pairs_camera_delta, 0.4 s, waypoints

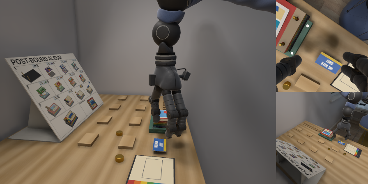R 80 95 577, 1 97 24, 36 22 -91, 87, tips 0 -55 176, 15 54 178, -15 54 178. Base. Camera 295, -1 -97 -23

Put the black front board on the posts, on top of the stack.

position x=-16 y=+13 z=-50 rotation rx=-0.6 ry=-25.4 rz=-6.1 grip=+1 thumb thumb_x=+0 thumb_y=+0 thumb_z=+0 index index_x=+0 index_y=+0 index_z=+0 middle middle_x=+0 middle_y=+0 middle_z=+1 | base forward=+0 left=+0 turn_left=+0.0
